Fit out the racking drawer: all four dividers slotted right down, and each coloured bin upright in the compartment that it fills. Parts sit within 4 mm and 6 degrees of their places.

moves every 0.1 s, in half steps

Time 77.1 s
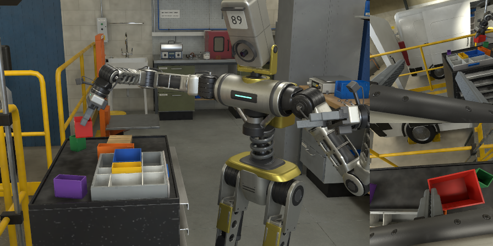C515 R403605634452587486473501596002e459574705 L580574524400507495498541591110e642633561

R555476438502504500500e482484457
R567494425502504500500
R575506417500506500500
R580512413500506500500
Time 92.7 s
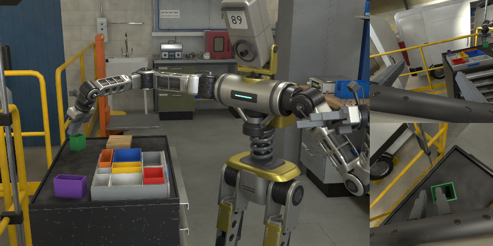C515 R383625667457587525550500587020e458575704 L580574524400507495498541591110e642633561

R500508500
R500514500
R500524500
R500530500
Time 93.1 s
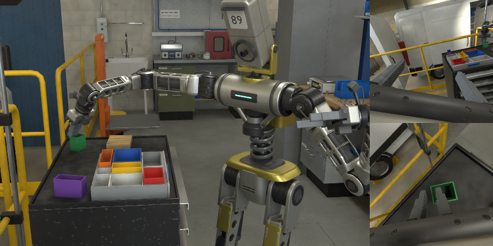C515 R383628667457587525550500587020e458576704 L580574523400507495498541591110e642633561

R500526500
R500516500
hold
R500502500
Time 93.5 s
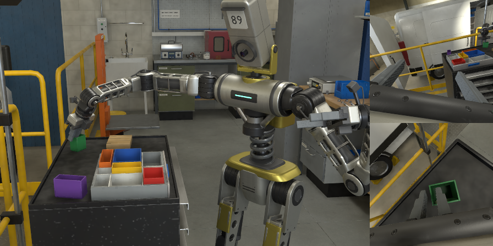C515 R383632667457587525550500587020e458577704 L580574523400507495498541591110e642633561

R500500500500500500480
hold
hold
hold
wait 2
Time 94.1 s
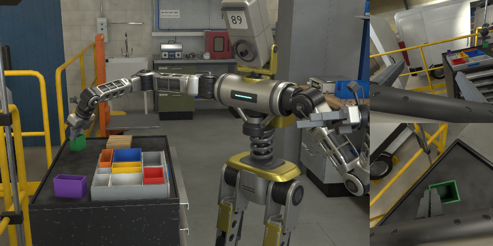C515 R383632667457587525550500587002e458577704 L580574523400507495498541591110e642633561

R500490500
R502476498
R504460494
R507448486500498500500
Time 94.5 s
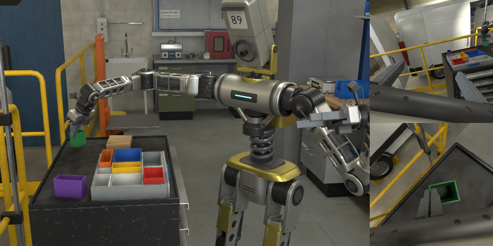C515 R384626666456587525549500587002e458576704 L580574524400507495498541591110e642633561

R515444469500494500500
R526446447500490500500
R539462424500484500500
R548476406500482500500e489486472
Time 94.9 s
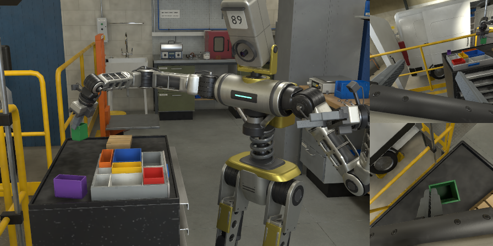C515 R390616653454586520541500591002e457573702 L580574524400507495498541591110e642633561

R554486396500480500500e486484461
R556488392500480500500
R556490392500480500500
R556492392500478500500
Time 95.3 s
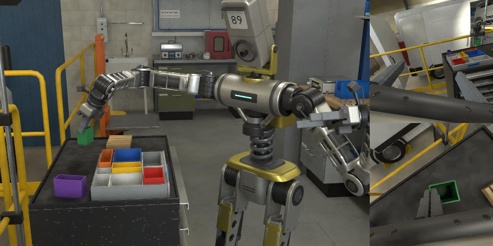C515 R402613630451586514527500596002e454571692 L580574523400507495498541591110e642633561

R559492390498478500500
R559490390498478498500
R557490390500480498500e493484428
R556492392500480500500
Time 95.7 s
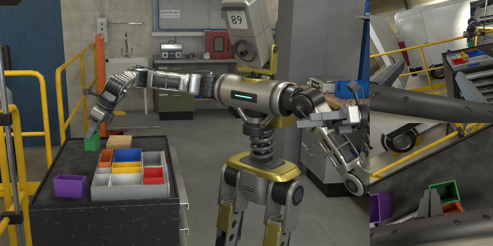C515 R415612607450587506512500599002e452569677 L580574524400507495498541591110e642633561

R557490390500478500500
R558490392500478500500
R554496400500480500500
R548502412498484500500
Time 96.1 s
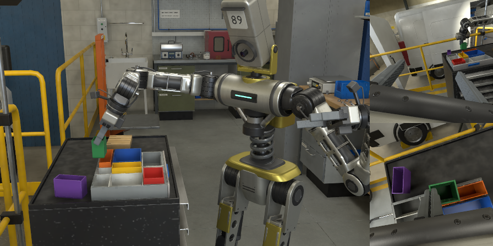C515 R427610584450587498496500600002e453567659 L580574523400507495498541591110e642633561

R537508431498486500500
R526514451500490500500
R513516475500494500500
R504514490
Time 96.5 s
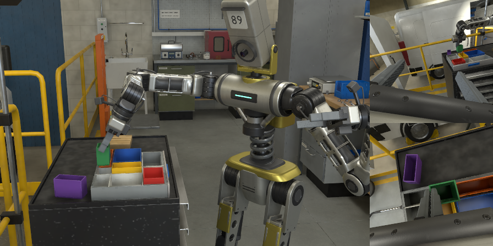C515 R431613575450587495490500600002e455568650 L580574523400507495498541591110e642633561

R500508498
hold
hold
hold
R500506502
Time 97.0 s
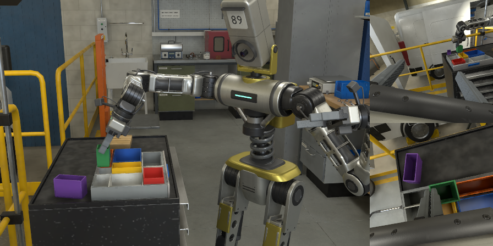C515 R431614575450587495490500600002e455569650 L580574523400507495498541591110e642633561

R500512502
R500524500
R500532500
R500534500
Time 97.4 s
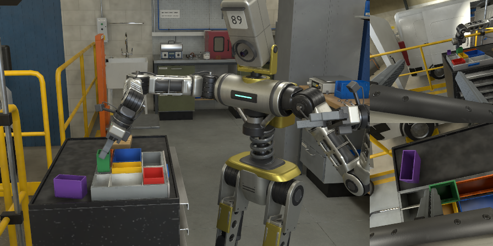C515 R431619575450587495490500600002e454571650 L580574523400507495498541591110e642633561

R500534500e500506498
R500536500e500506498
R500536500e500514498
R500536500 Le500500502
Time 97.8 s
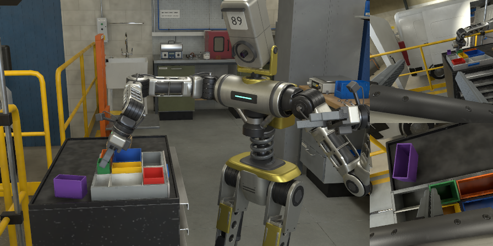C515 R431628575450587495490500600002e454573650 L580574524400507495498541591110e642633561

R500530500
R500518500
R502514502
hold
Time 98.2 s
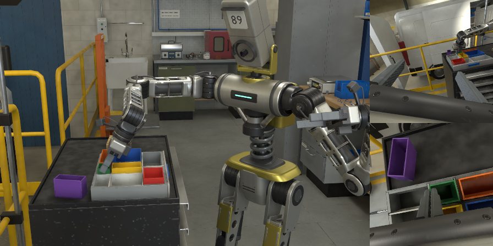C515 R431631575450586495490500600002e454575650 L580574523400507495498541591110e642633561

hold
hold
R500502500500500500518
hold
hold
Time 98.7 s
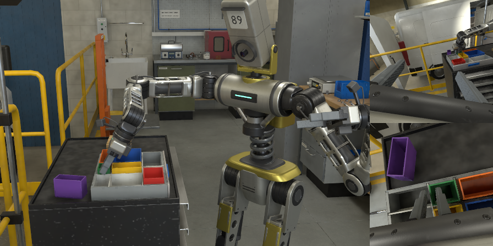C515 R431631575450586495490500600020e454575650 L580574523400507495498541591110e642633561

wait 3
R500490500
R498480500
R492470496500504500500
R480466489500508502500
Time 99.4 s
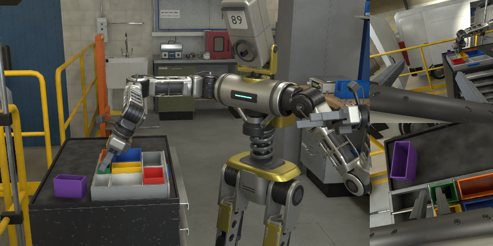C515 R431628575450586495491500600020e454573650 L580574524400507495498541591110e642633561

R463466480500512504500
R447472472500518506500
R433486465500522508500
R428502461502524508500
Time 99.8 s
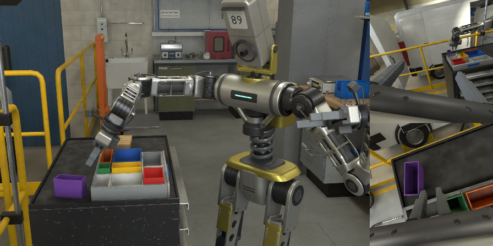C515 R422622571447585500501500600020e458572640 L580574524400507495498541591110e642633561

R435512465502522508500
R451512474500518508500
R469510485
R484510491500504502500
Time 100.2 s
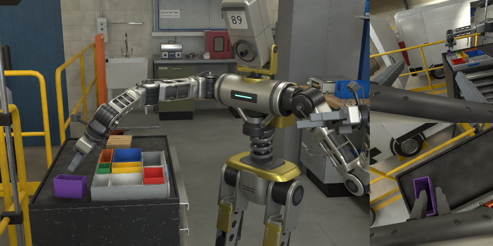C515 R409624564444582509516500599020e466575626 L580574523400507495498541591110e642633561

hold
hold
hold
hold
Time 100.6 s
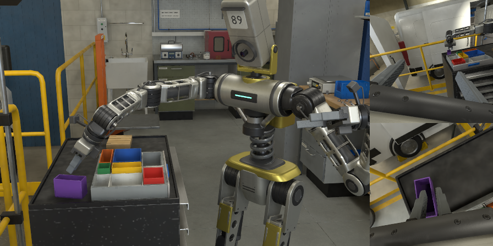C515 R409625564444582510517500599020e468576625 L580574524400507495498541591110e642633561

R498506500
R498516500
R500526500
R500530500
